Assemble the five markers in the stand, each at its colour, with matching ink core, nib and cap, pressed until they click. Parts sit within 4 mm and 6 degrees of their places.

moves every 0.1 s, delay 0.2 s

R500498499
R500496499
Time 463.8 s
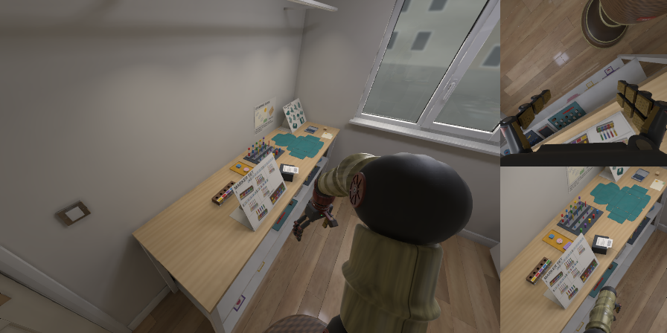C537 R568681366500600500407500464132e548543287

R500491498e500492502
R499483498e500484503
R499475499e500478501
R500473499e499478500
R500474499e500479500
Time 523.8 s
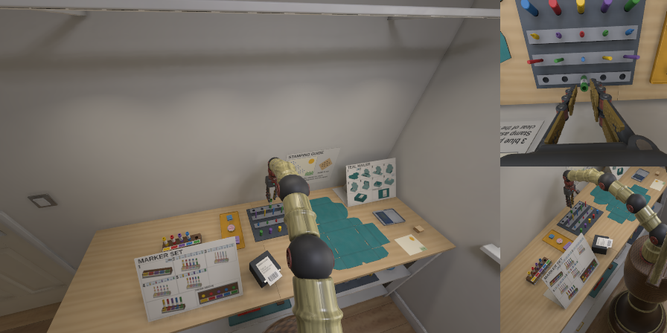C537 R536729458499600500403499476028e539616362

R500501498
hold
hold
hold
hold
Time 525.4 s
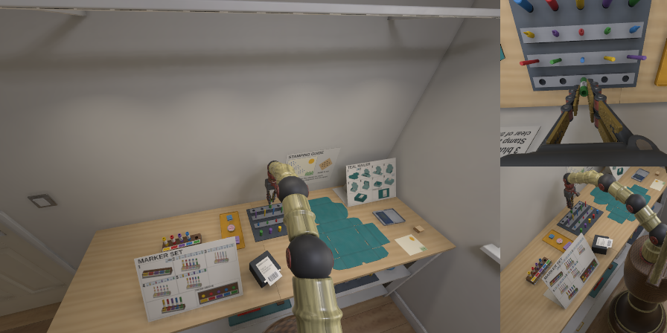C537 R536732458500600501403500476015e539616362

R496459497
R489453495
R479457492
R466469488
R455483485
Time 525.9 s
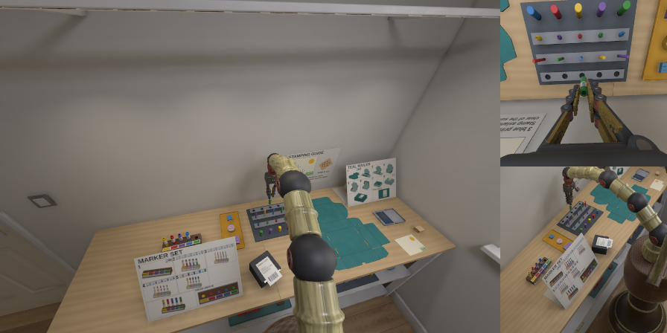C537 R531712457499600501403500476015e536603357

R450495483
R450501482
R451504479
R452504477
R453504475500499501500
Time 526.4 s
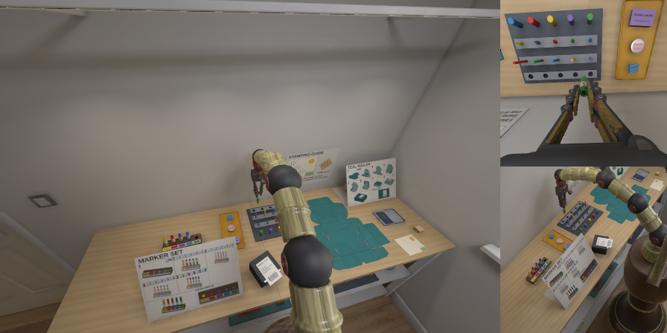C537 R506710448500600501403500476015e524596352

R454505473
R455505471
R456505471
R458505469500499500500
R458505469
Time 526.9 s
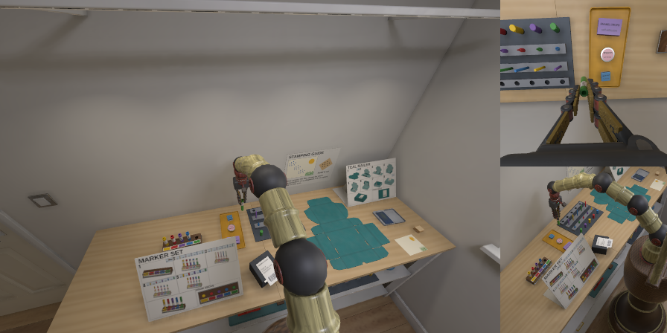C537 R481713434500600501403500475015e512591346

R458504469
R458504469499499501500
R458504470
R458504471
R457505472
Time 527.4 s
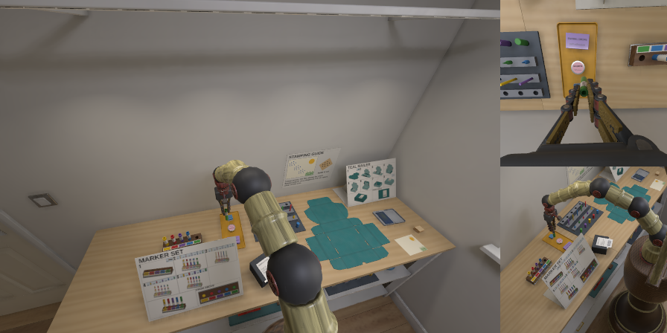C537 R461716420500600501404500473015e500589338

R456505474500499501500
R455505475
R456504475
R462504478
R469503482
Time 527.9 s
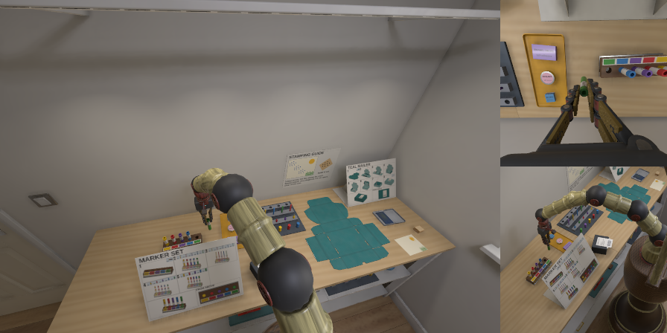C537 R434720404500600501404500472015e487592332

R479501487
R487499492
R495499496
hold
hold
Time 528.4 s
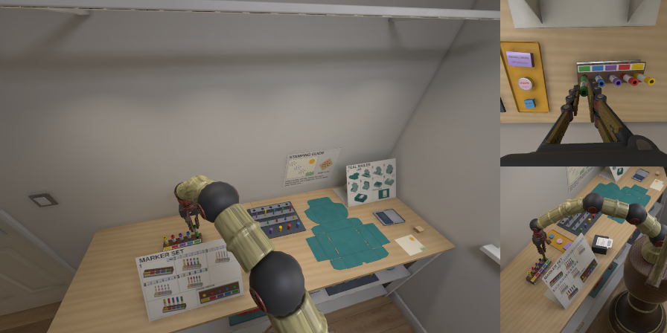C537 R424722399499600501404500472015e482594330

hold
hold
hold
R503498500
hold
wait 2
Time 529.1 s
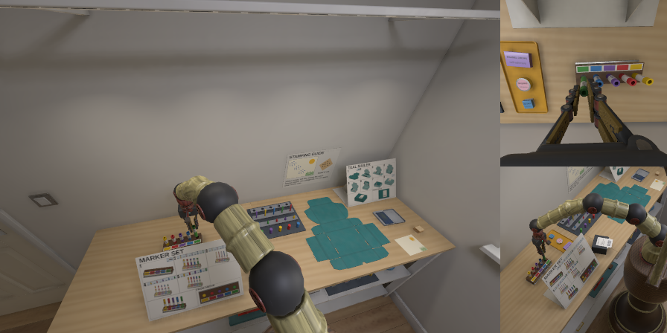C537 R424722399499600501404499472015e482594330

R502502499
R501506499
R501507499
R501505499
R502504499
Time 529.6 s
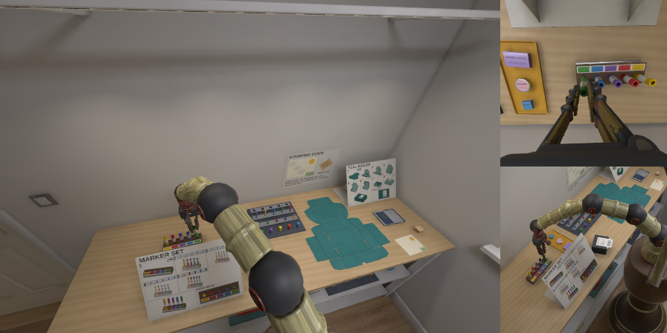C537 R424725399499600501404499472015e482596330

R502504499
hold
hold
hold
hold
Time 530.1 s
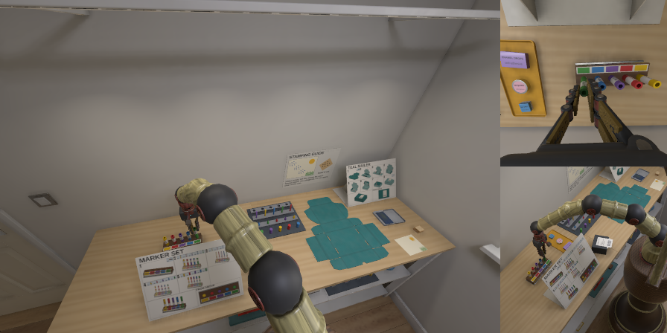C537 R424727399499600501404499472015e481597331

R502503499
R501509499
R501512499
R502511499500500500513
R502506499
R502502499
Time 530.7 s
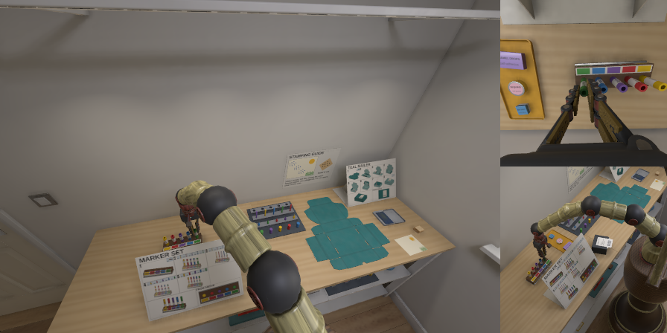C537 R424732398499600500404499472015e480600332

hold
hold
hold
hold
hold
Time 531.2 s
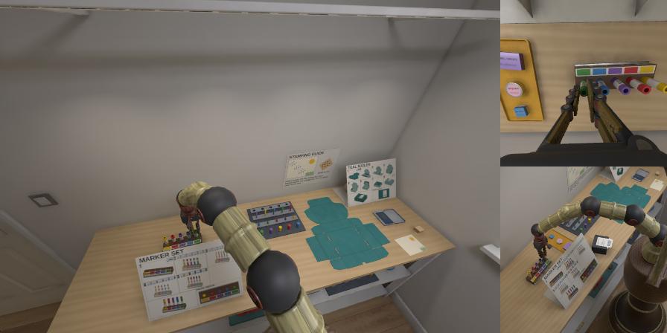C537 R424733399499600500404499472016e480601332

hold
hold
hold
R501491499
R501483499
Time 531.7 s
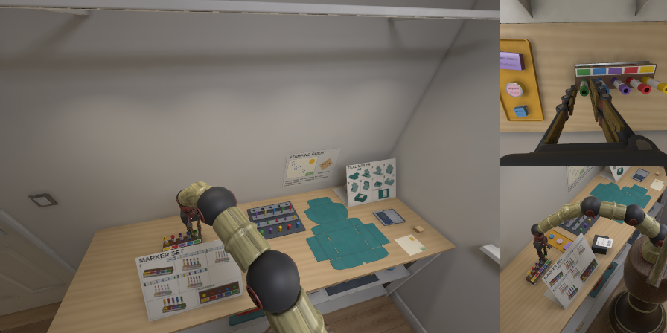C537 R424733399499600500404499472028e480601332

R501472499
R504467499
R511470503
R522480508
R536491514
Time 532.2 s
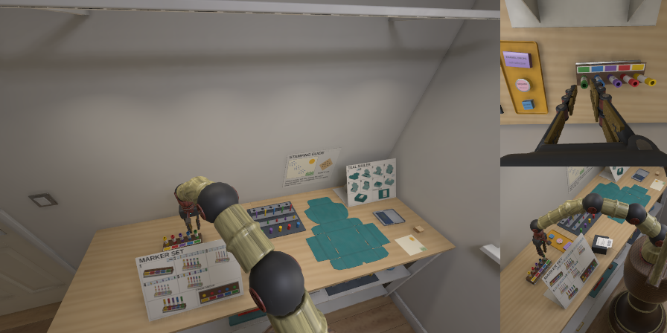C537 R427719400499600501404499472028e483592330

R546497519
R552501521
R552502520
R551504520
R551504520500501499491
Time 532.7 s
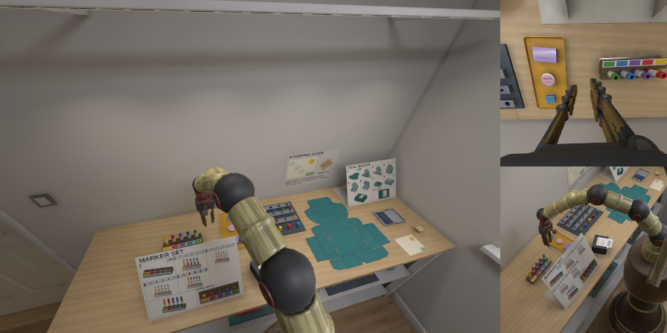C537 R451720410498600500404499472028e495589334

R552504520
R552504521
R552504521
R551504520501501500500
R551503520
